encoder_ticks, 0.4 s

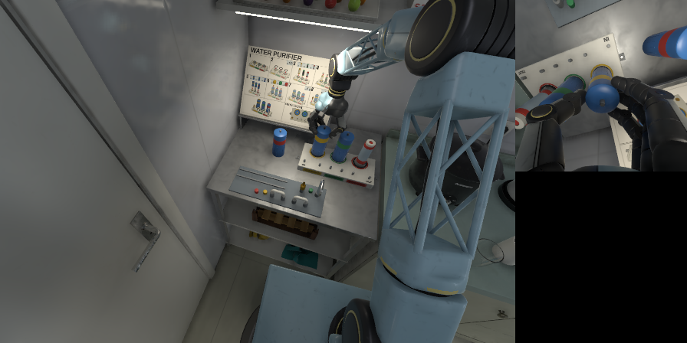R joints -3 41 11 90 -9 51 -46, 781 133 979, -1 0 -100, 44 90 -1, 51, tips 0 -35 176, 30 25 177, 0 38 178, -30 23 177. Torso joints 531. Base. Camera 9 221 1673, 57 15 -81, 25 -97 0
2013,2517,2172,3067,1944,2625,1520,51,0,-35,176,30,25,177,0,38,178,-30,23,177,531,0,0,2048

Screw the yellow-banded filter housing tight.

1928,2516,2048,3059,2048,2620,1953,36,0,-11,169,30,20,175,0,24,175,-30,19,175,531,0,0,2048
